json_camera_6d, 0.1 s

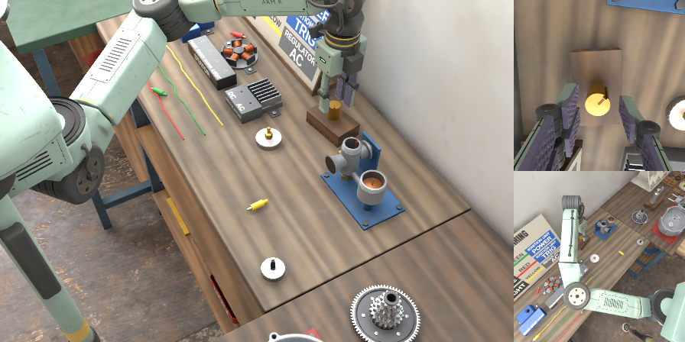R 158 -145 1131, 2 64 77, -83 44 -35, 40. Base. Camera 1710, -2 -64 -77
{"arm": {"position": [0.158, -0.145, 1.131], "rotation": [0.561, 0.627, -0.540, -0.828, 0.439, -0.349], "gripper": 0.040}, "base": [0.000, 0.000, 0.000]}

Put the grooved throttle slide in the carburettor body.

{"arm": {"position": [0.158, -0.143, 1.134], "rotation": [0.561, 0.627, -0.540, -0.827, 0.439, -0.350], "gripper": 0.040}, "base": [0.000, 0.000, 0.000]}
